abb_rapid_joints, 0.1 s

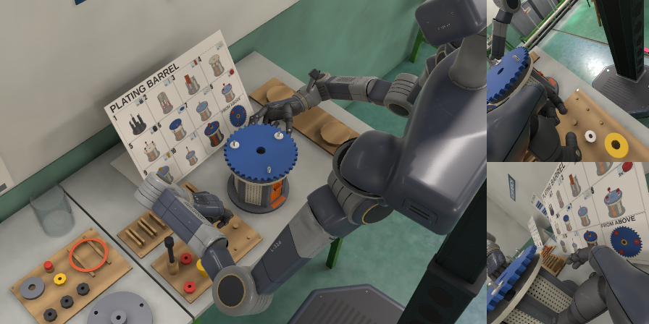R joints 32 34 -44 27 114 -83 -39, 487 -105 83, -39 91 -15, 92 39 0, 89, tips 15 -5 124, 24 99 125, 7 98 125, -10 40 66, -21 40 59. L joints 58 50 -80 71 85 -98 -100, 403 254 98, -8 3 -100, 39 92 0, 18, tips 17 -23 107, 17 -70 108, 7 -44 74, -10 -40 66, -21 -39 60. Torso joints 718. Base. Camera -102 819 1331, 37 -50 -78, -79 -61 2
T_ROB_R: MoveAbsJ [32.0,34.0,-43.8,26.7,114.4,-82.7,-38.8], vmax, fine, tool0;
T_ROB_R: g_MoveTo 88.7;
T_ROB_R: Set_thumb [15.3,-5.1,124.4];
T_ROB_R: Set_index [23.5,98.8,125.4];
T_ROB_R: Set_middle [6.6,98.5,125.0];
T_ROB_R: Set_ring [-9.7,40.0,66.0];
T_ROB_R: Set_little [-21.0,39.5,59.4];
T_ROB_L: MoveAbsJ [58.5,50.1,-79.7,70.8,84.6,-97.6,-100.2], vmax, fine, tool0;
T_ROB_L: g_MoveTo 18.2;
T_ROB_L: Set_thumb [16.7,-23.5,106.6];
T_ROB_L: Set_index [16.9,-69.8,108.2];
T_ROB_L: Set_middle [6.6,-43.6,74.4];
T_ROB_L: Set_ring [-10.2,-40.4,65.7];
T_ROB_L: Set_little [-21.2,-39.4,59.7];
Set_torso [718.2];
Set_base [0.0,0.0,0.0];

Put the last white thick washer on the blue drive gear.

T_ROB_R: g_MoveTo 88.8;
T_ROB_R: Set_thumb [15.1,-5.2,124.3];
T_ROB_R: Set_index [23.5,98.7,125.4];
T_ROB_R: Set_middle [6.6,98.7,125.0];
T_ROB_R: Set_ring [-9.7,40.1,65.9];
T_ROB_R: Set_little [-20.8,39.5,59.4];
T_ROB_L: MoveAbsJ [53.7,50.3,-82.9,62.6,83.9,-96.4,-110.8], vmax, fine, tool0;
T_ROB_L: g_MoveTo 18.4;
T_ROB_L: Set_thumb [16.4,-24.2,106.3];
T_ROB_L: Set_middle [6.6,-43.7,73.9];
T_ROB_L: Set_ring [-10.3,-40.4,65.4];
T_ROB_L: Set_little [-20.8,-39.4,59.8];
Set_base [-0.2,0.1,0.0];
